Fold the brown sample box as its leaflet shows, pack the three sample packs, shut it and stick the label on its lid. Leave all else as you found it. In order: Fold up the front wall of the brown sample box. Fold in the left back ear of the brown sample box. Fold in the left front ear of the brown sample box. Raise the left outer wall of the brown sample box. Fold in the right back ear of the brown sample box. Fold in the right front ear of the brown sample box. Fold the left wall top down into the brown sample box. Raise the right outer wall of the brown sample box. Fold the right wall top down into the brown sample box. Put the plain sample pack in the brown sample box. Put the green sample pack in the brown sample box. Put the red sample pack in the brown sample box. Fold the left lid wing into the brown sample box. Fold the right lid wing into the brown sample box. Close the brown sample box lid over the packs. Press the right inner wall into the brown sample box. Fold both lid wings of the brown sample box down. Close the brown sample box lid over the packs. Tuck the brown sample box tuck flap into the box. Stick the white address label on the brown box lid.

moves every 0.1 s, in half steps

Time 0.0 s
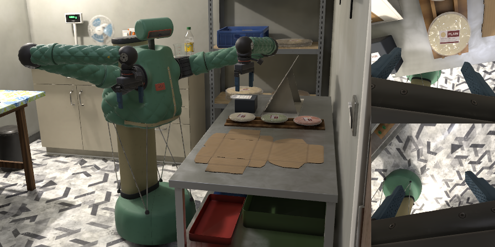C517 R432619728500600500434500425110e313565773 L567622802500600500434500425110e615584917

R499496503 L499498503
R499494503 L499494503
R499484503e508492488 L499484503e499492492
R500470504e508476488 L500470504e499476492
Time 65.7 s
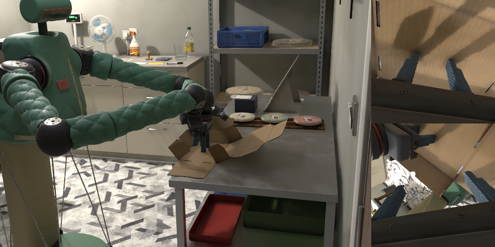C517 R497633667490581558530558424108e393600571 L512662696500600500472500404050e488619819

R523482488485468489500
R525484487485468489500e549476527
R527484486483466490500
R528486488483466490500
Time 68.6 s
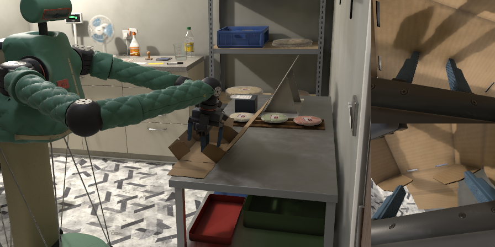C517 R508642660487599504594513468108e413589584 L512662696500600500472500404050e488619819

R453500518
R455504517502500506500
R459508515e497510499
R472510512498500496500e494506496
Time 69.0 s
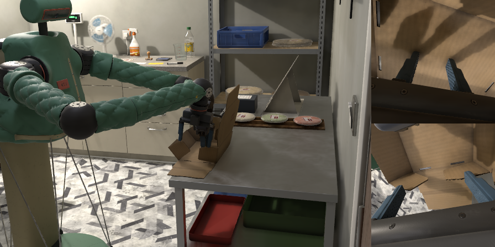C517 R500643662486599505594515468108e409590581 L512662696500600500472500404050e488619819

R488508507495500487500e494506496
R497504503e500502500
R501506502498500496497e507506506
R508508499
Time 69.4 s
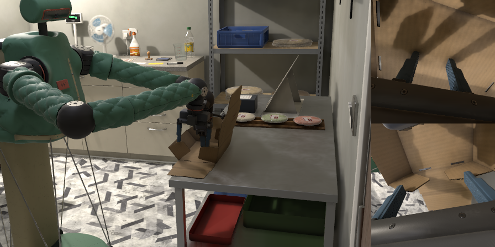C517 R499643663492600503594509468104e408590580 L512662696500600500472500404050e488619819

R514510496498500496483
R517512495496500491500
R516512496496500486500
R510512498498500490486
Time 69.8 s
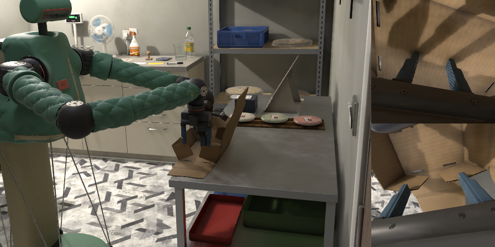C517 R503644662499600500595501468079e407590580 L512662696500600500472500404050e488619819

hold
hold
hold
L497492503500500500460
L497452503500500500460
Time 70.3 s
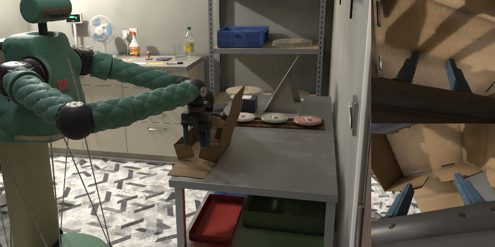C517 R503644662500600500595500468074e407590579 L512661696500600500472500404050e488619819

L499410503498500501460
L500388504498500501460
L500390511496500500473e512454502
L504394520492498497500
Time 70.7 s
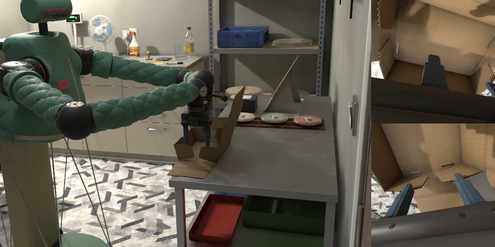C517 R503644662500600500595500468075e407590579 L512640697500600498473498404000e490610820

L510402535485498496500
L517408549480498493500
L519426564475496493500
L525446579473496492500
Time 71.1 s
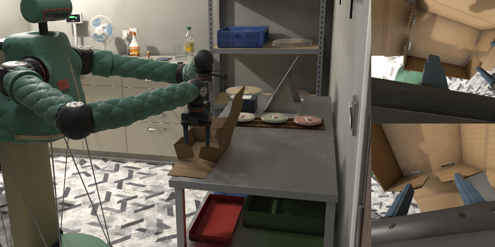C517 R503644662500600500595500468075e407590579 L516622708506598482475484405000e489605832

L529470590473496492500e465512611
L529492594473496492500
L530504596475496493500
L530510596475498493500
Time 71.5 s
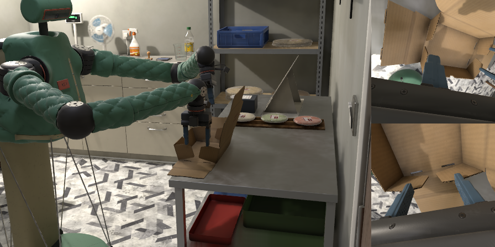C517 R503644662500600500595500468075e407590579 L522621725511594467476470408000e480608858

L528516590475498491500
L529530588473496492500
L525546579473496492500e428528591
L523562569475496491500e430528580
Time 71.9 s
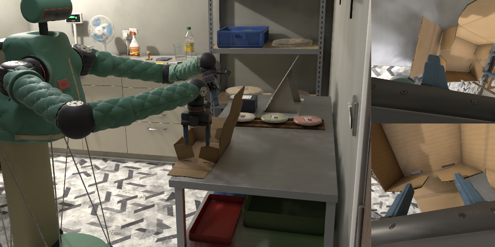C517 R503644662500600500595500468075e407590579 L529629745518583448475452416000e465613880

L518574558475496491500e433530568
L517578549475496493500
L511564537481498495500
L504530516
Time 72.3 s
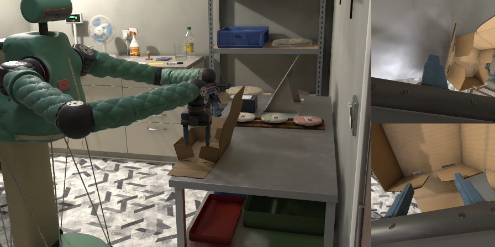C517 R503644662500600500595500468075e407590579 L532643755522574436474441423000e451618894

L501504502497498499500
hold
hold
L500510485
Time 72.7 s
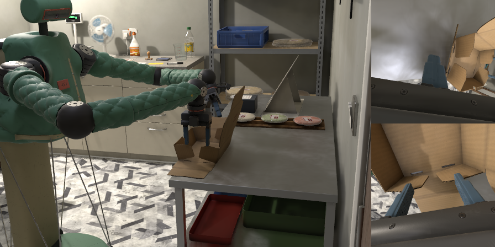C517 R503644662500600500595500468075e407590579 L532644755523573436475441423000e450618894

L503524471
L505530461501502497500
L504520459503500497500
L495486457512498493500
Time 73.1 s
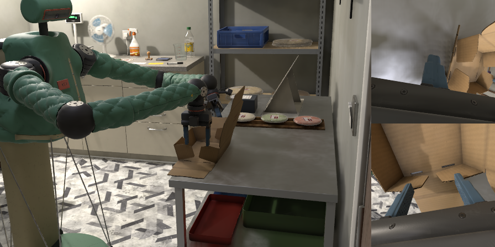C517 R503644662500600500595500468075e407590579 L533649747524574437474442422000e453623889

L487454455524496485500
L486444458532496482500
L486454462533496481500
L485458461533498481500
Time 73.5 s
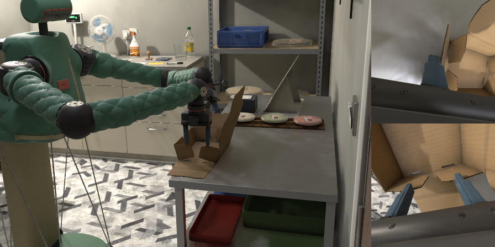C517 R503644662500600500595500468075e407590579 L531639738535582455470465411000e463620879

L485464459534498483500
R498508501500500500500 L483468455535498485500
R500510504499500498487 L481472451535500485500e559476410
R500514504498500496500 L479476440532500489500e558478406
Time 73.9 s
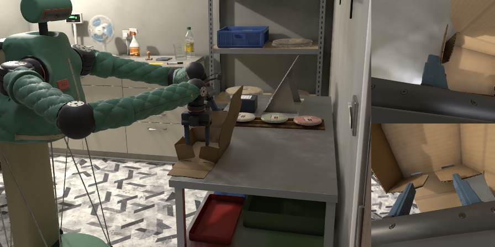C517 R503645662501600500595499468069e407590580 L528634730544586474468488406000e474615864

R498516501498500496481 L477480436525500492500e551484405
R497516499498500494500 L481488456513500495500
R497514499497500493500 L490494482506500498500
hold
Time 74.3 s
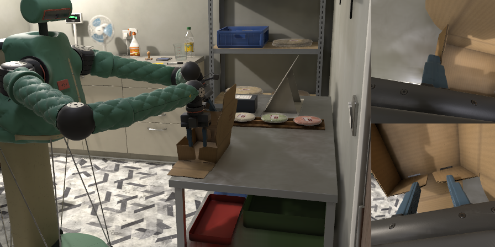C517 R504646663506600498595494468048e407590579 L525631721548586484468500405000e481612852

L498498501
R496512502501500502489
hold
hold
hold
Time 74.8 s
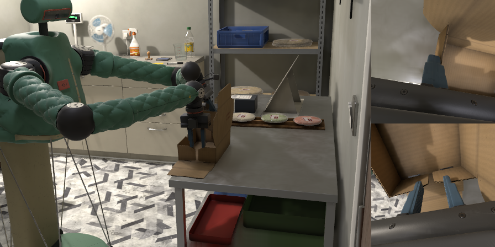C517 R504647663505600498595494469037e407591579 L525631721548587484468500405000e481612851

hold
hold
L498498501
hold
L496498502
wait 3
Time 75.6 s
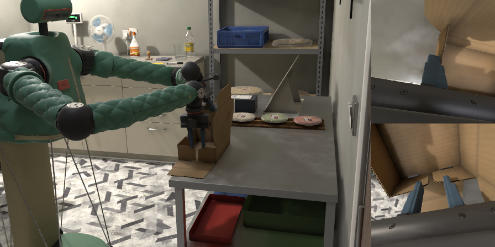C517 R504647663505600498595494469037e407591579 L525632722548586484468500405000e481613852

L484502487500500500516
L471508478500500500535
L475514476
L484516478500500500515
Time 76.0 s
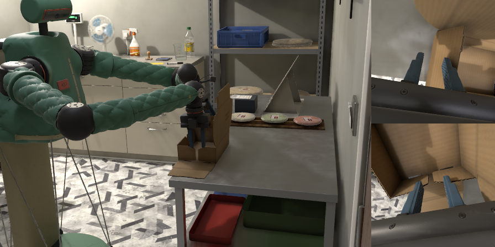C517 R504647663505600498595494469037e407591579 L522633718548586484468500405035e482614849

L490522476
L489530474500502500507
L492536482
L495538489
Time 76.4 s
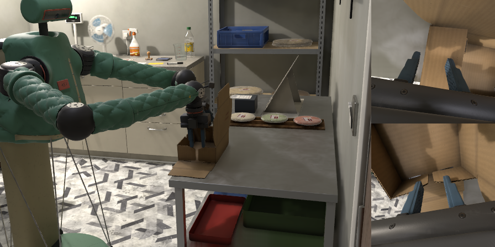C517 R504647663505600498595494469037e407591579 L520640714548586484467500405047e482618845

L496542495e495518493
R497506499500502500500 L497540499500500500495
L500536504
L501536506
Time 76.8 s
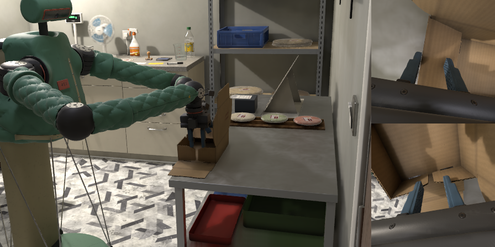C517 R504647663506600498595494468037e407591579 L520648713548586484468500405042e480621846

L499538503
L498542501
L499534503
L499526503
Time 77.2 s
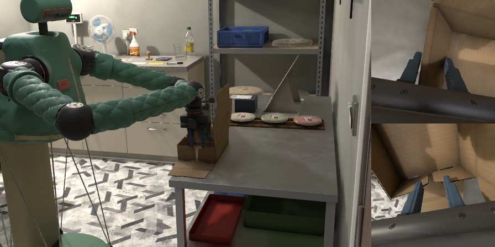C517 R504647663506600498595494468037e407591579 L520656714548586483468500405042e479625847

hold
L501502502500500500482
L502496510
L505496517500500500460
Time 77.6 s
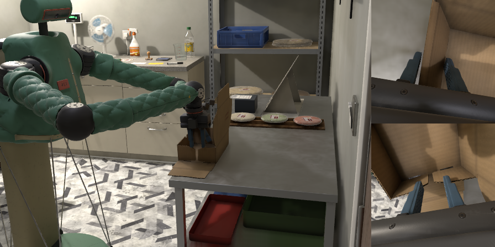C517 R504647663506600498595494468037e407591579 L520657714547586483467500405039e478626847

R497506499 L506494519500500500462
L504494516
L501498508504500498500
hold
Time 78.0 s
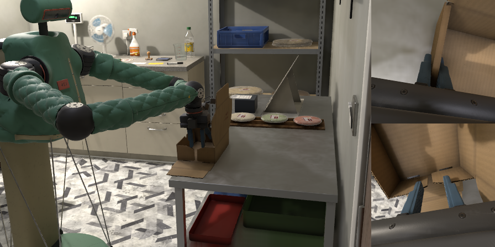C517 R503647663506600498595494468037e407591579 L521657717547587484468500405009e477625849

hold
L498498501500502500497
hold
hold
L498504501500502500509
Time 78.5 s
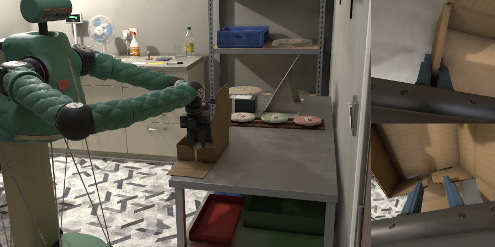C517 R503647663506600498595494468037e407591579 L521657717548587484468500405009e477625849

L498508501
L498514501e499504498
L498518501500500500520
L498516501
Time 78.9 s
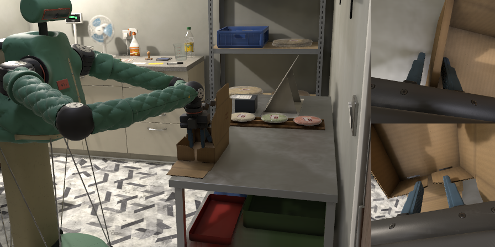C517 R503647663506600498595494468037e407591579 L521660717547587485468501405030e477625850

hold
hold
L497490499
L497460499
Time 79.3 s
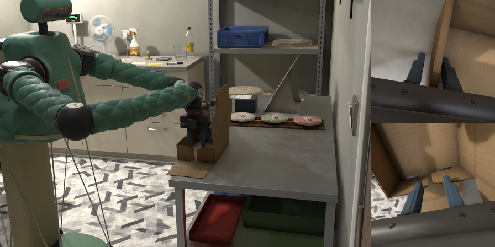C517 R503647663506600498595494468037e407591579 L521659717547587484468500405030e477626850

L498428501
L498410501e518462492
L497414499502500499470
L498446496514500496500
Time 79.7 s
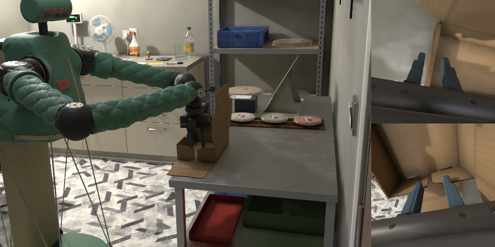C517 R503647663506600497595494468037e407591579 L521642717548586485468502405030e480618849

L498484494525500493500
L496510495521500493500
L497518499
L498522501502500499500
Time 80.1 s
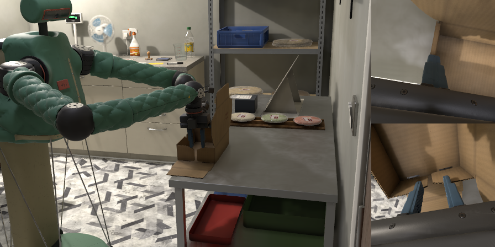C517 R503647663506600498595494468037e407591579 L521644717551586495468514406000e483616843

L498522501
L498522501
L498516501500500504500
L497500499493500514500
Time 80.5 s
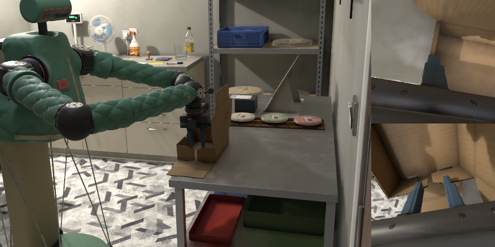C517 R503647663506600498595494468037e407591579 L521644716551586495468513406000e483617843

R499498498501500502463 L495482493487500525500
R496464500504504498500 L489474479489498531500e507502480
R491428499504510494500 L482478462496498532500e516496452
R480426498507520486500 L471488447503498533500
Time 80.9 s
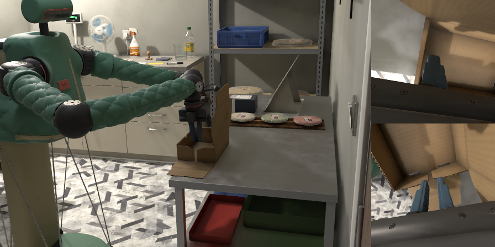C517 R503638662509600499593492463006e405588578 L519641711531595490468501405000e484617839

R469458498510526483500 L469504448507500532540
R468480496511530480500 L478548464510500533540
R471490499511532480500 L492590486512500534540
R473502503511532480500 L501594502510500528533
